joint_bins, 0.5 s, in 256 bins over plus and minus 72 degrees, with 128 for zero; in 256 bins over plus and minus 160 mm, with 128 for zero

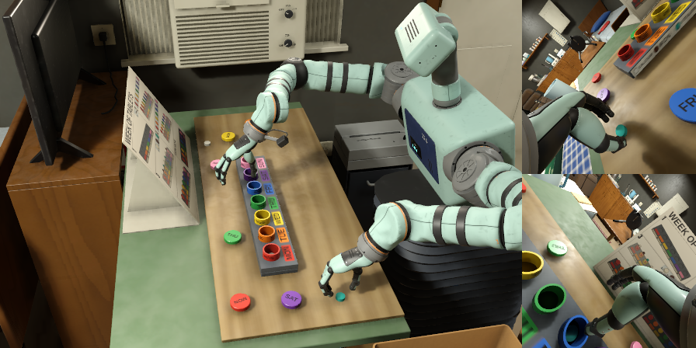R joints 101 43 -66 94 89 -96 93, 615 -26 90, 0 0 -100, 99 17 0, 70, tips 12 -2 105, 18 80 105, 3 81 105. L joints 52 116 -43 137 83 -54 76, 448 340 41, -2 0 -100, -100 1 2, 37, tips 12 -15 105, 18 -64 105, 4 -64 105. Torso joints 137. Base. Camera 734 1069 871, -13 -81 -57, -99 17 -1

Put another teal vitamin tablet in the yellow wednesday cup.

121 143 133 133 129 134 116 136 128 139 128 128 116 128 128 116 128 124 124 125 128 117 129 134 45 128 120 128 128 136 128 128 136 128 128 128 128 128
